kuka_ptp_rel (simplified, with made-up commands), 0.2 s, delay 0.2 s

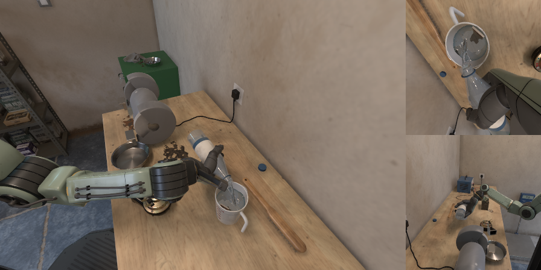R joints 74 23 83 46 -84 123, 441 -564 1053, 98 -18 -5, -3 10 -99, 17, tips 18 36 146, 27 71 148, 6 72 149, -16 87 145. Torso joints 776. Camera 50 -651 1513, 68 25 -69, 35 -94 0

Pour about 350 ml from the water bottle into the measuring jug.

PTP_REL {A1 0.23, A2 0.05, A3 0.02, A4 0.47, A5 -0.30, A6 0.17}
GRIP(2.3)
